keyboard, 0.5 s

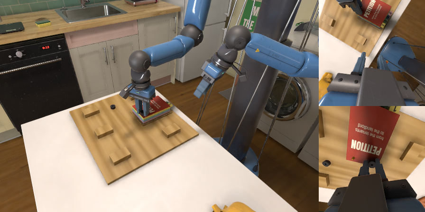R -71 547 664, 0 100 0, 88 0 -47, 22. L 152 438 642, -39 92 4, 57 21 79, 37. Base. Camera 612, 0 62 79, 100 1 0

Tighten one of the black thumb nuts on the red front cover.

R> q37 z15
